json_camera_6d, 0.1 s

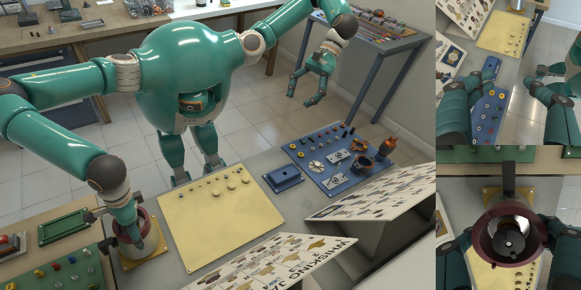R -219 216 659, -2 69 72, -50 -63 59, 86, tips 0 -52 146, 12 52 147, -12 52 146. L 258 -151 802, -49 83 25, -67 -55 50, 50, tips 0 34 146, 12 -33 147, -12 -33 147. Base. Camera 709, 1 -69 -72
{"right": {"position": [-0.219, 0.216, 0.659], "rotation": [-0.863, 0.354, -0.361, -0.505, -0.630, 0.590], "gripper": 0.086, "thumb": [0.000, -0.052, 0.146], "index": [0.012, 0.052, 0.147], "middle": [-0.012, 0.052, 0.146]}, "left": {"position": [0.258, -0.151, 0.802], "rotation": [-0.556, -0.077, -0.827, -0.671, -0.546, 0.502], "gripper": 0.050, "thumb": [0.000, 0.034, 0.146], "index": [0.012, -0.033, 0.147], "middle": [-0.012, -0.033, 0.147]}, "base": [0.000, 0.000, 0.000]}

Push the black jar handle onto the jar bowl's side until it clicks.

{"right": {"position": [-0.219, 0.216, 0.659], "rotation": [-0.861, 0.356, -0.363, -0.508, -0.629, 0.588], "gripper": 0.074, "thumb": [0.000, -0.050, 0.146], "index": [0.012, 0.051, 0.147], "middle": [-0.012, 0.051, 0.147]}, "left": {"position": [0.258, -0.151, 0.802], "rotation": [-0.556, -0.077, -0.827, -0.671, -0.546, 0.502], "gripper": 0.050, "thumb": [0.000, 0.035, 0.145], "index": [0.012, -0.033, 0.146], "middle": [-0.012, -0.033, 0.146]}, "base": [0.000, 0.000, 0.000]}
